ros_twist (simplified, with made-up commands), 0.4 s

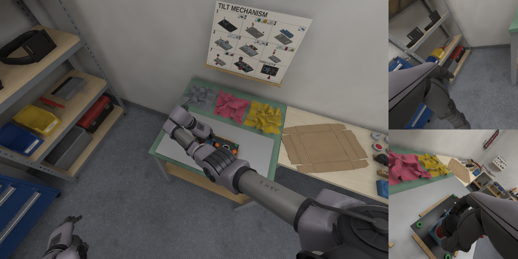R 532 -319 869, 0 0 -100, -68 -73 0, 62, tips 15 8 124, 24 85 125, 5 86 125, -11 40 66, -27 38 59. L 456 339 889, 0 0 -100, -100 0 0, 96, tips 15 12 123, 26 -105 124, 5 -106 125, -16 -106 122, -40 -102 103. Base. Head -36 60. Camera 214 -39 1668, 41 -29 -87, -58 -81 0

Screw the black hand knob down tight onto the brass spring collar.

right_twist: {linear: {x: 0.000, y: 0.000, z: 0.042}, angular: {x: 0.00, y: 0.00, z: 0.00}}
right_gripper: {position: 0.061}
right_thumb: {thumb_x: 0.002, thumb_y: 0.003, thumb_z: 0.000}
right_index: {index_x: -0.001, index_y: -0.003, index_z: 0.000}
right_middle: {middle_x: 0.000, middle_y: -0.002, middle_z: -0.001}
right_ring: {ring_x: 0.000, ring_y: 0.000, ring_z: 0.000}
right_little: {little_x: 0.000, little_y: 0.000, little_z: 0.000}
left_twist: {linear: {x: 0.000, y: 0.000, z: 0.000}, angular: {x: 0.00, y: 0.00, z: 0.00}}
left_gripper: {position: 0.096}
left_thumb: {thumb_x: 0.000, thumb_y: 0.000, thumb_z: 0.000}
left_index: {index_x: 0.000, index_y: 0.000, index_z: 0.000}
left_middle: {middle_x: 0.000, middle_y: 0.000, middle_z: 0.000}
left_ring: {ring_x: 0.000, ring_y: 0.000, ring_z: 0.000}
left_little: {little_x: 0.000, little_y: 0.000, little_z: 0.000}
cmd_vel: {linear: {x: 0.000, y: 0.000}, angular: {z: 0.000}}
head: {pan: 0.00, tilt: 0.00}
